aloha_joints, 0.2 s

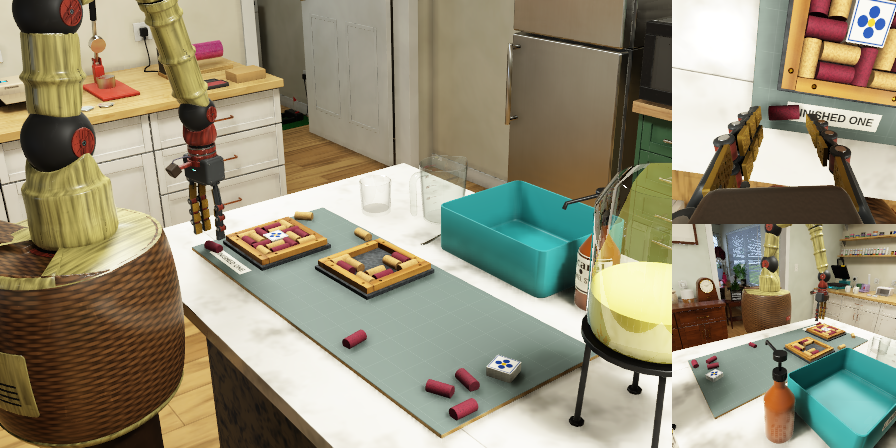R joints -4 8 46 108 0 18 16, 434 32 68, 0 0 -100, -21 -98 0, 56. Torso joints 385. Base. Camera -879 -1191 832, 76 51 -40, 54 -84 -5
[-0.076, 0.131, 0.803, 1.894, 0.002, 0.311, 0.281, 0.43, 0.385, 0.000, 0.000, 0.000]

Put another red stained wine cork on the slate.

[-0.077, 0.136, 0.806, 1.890, 0.001, 0.306, 0.283, 0.43, 0.385, 0.000, 0.000, 0.000]
